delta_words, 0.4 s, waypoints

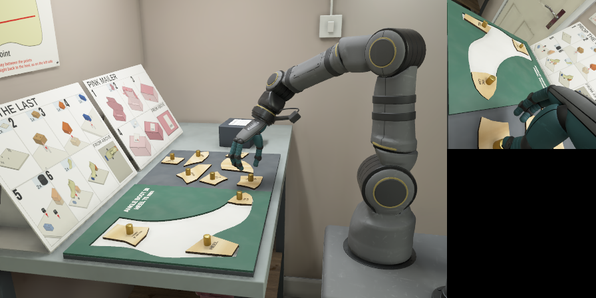R 52 359 983, 0 100 -1, -91 -1 -41, 31, tips 13 18 104, 20 61 105, 5 61 105. Base. Camera 1244, -1 31 95, 100 3 0

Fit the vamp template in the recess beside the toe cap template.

R right 4 down 18 away 19 tipaway 1 ccw 4 open 1t500500500i500500500m500500500 B501500500
